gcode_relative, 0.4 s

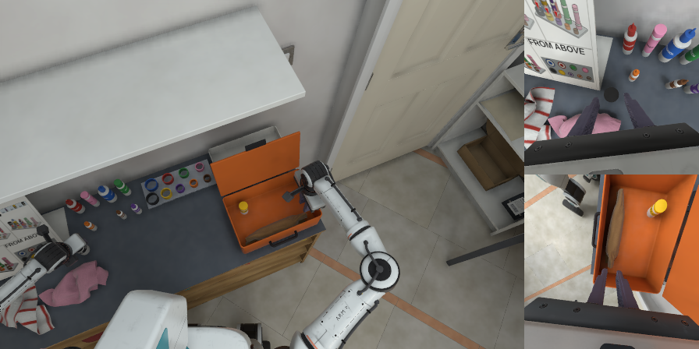R 529 -336 157, 0 0 -100, 92 39 -1, 21. L 395 458 87, 27 26 -93, 69 -73 0, 59. Base. Camera 146 -194 1281, 40 0 -91, 0 -100 -1

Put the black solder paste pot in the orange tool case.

T2 G91 G1 X9.5 Y10.5 Z-34.7 A0.0 B0.0 C0.0 S55.6
